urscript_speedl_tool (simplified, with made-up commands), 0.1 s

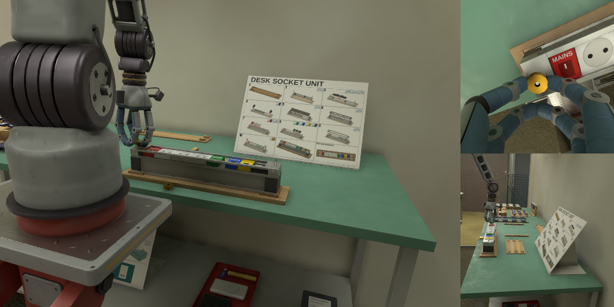R -251 223 783, -4 100 -6, 78 0 -63, 18, tips 18 -16 146, 18 18 146, -18 5 142, -18 -6 142. Base. Camera 322, 1 30 95, 100 -4 0

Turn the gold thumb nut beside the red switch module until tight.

speedl(in_tool([0.000, -0.038, 0.000, 0.15, -0.03, 2.07]), a=5)
rq_move(248)
set_thumb([0.000, 0.000, 0.000])
set_index([0.000, 0.000, 0.000])
set_middle([0.000, 0.000, 0.000])
set_ring([0.000, 0.000, 0.000])
set_base([0.000, 0.000, 0.00])
